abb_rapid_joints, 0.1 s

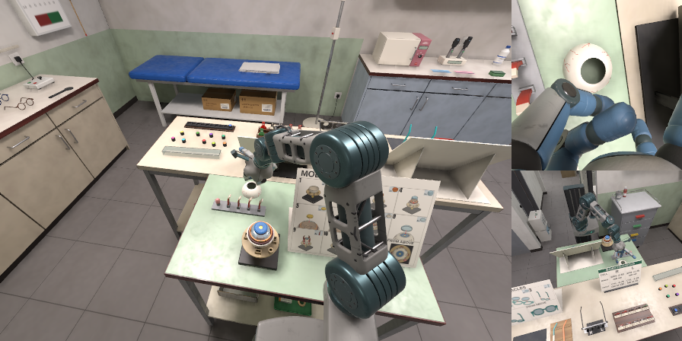R joints 4 -42 23 106 2 25 91, 618 288 110, 36 25 -90, 60 -80 1, 42, tips 0 13 142, 126 0 136, 0 74 158, 24 0 99. Torso joints 577. Base. Camera 22 177 733, 71 12 -69, 17 -99 0
MoveAbsJ [3.8,-42.2,22.6,106.3,1.6,25.2,90.5], vmax, fine, tool0;
g_MoveTo 42.3;
Set_thumb [0.0,12.9,141.9];
Set_index [126.2,0.0,135.6];
Set_middle [0.0,74.3,157.8];
Set_ring [23.7,0.0,98.7];
Set_torso [577.2];
Set_base [0.0,0.0,0.0];

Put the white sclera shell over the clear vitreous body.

MoveAbsJ [3.9,-41.3,25.8,105.5,0.6,21.8,90.6], vmax, fine, tool0;
g_MoveTo 42.6;
Set_thumb [0.0,12.9,142.0];
Set_index [125.9,0.0,136.1];
Set_middle [0.0,74.6,158.0];
Set_ring [23.6,0.0,98.7];
